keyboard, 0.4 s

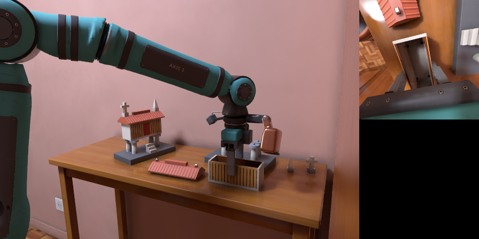R 153 300 747, 0 100 0, 50 0 86, 58. Camera 349, -1 20 98, 100 4 0

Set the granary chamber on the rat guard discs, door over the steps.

> d1 r39 w5 q19 x6
